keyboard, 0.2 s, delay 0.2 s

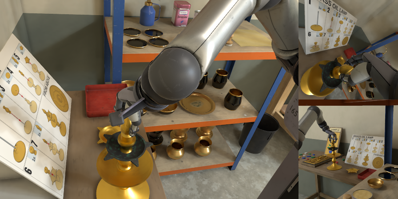R -9 335 353, 0 100 0, -50 0 87, 24, tips 13 21 104, 20 58 105, 5 57 105, -9 34 52. Base. Camera 578, 6 60 80, 99 -10 0

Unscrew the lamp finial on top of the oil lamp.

> r1 w1 q11 x15 ring 0 0 -1
